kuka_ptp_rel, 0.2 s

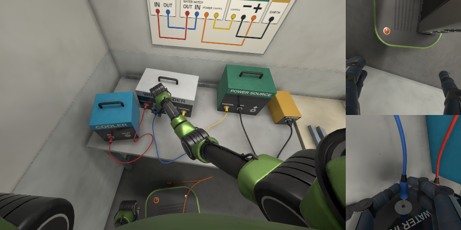R joints -23 33 60 -14 -98 -51, 642 36 927, 20 40 -90, 22 87 44, 9, tips 0 -12 144, 12 15 145, -12 13 146. L joints -11 -35 80 7 -85 8, 37 216 653, -2 0 -100, -100 0 2, 126, tips 0 75 145, 12 -74 147, -12 -74 147. Torso joints 729. Base. Head -7 57. Camera 102 -7 1722, 53 -6 -84, -12 -99 0

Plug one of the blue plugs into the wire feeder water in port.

R: PTP_REL {A1 0.33, A2 0.69, A3 -1.31, A4 -0.01, A5 0.68, A6 -0.17}
R: GRIP(0.0)
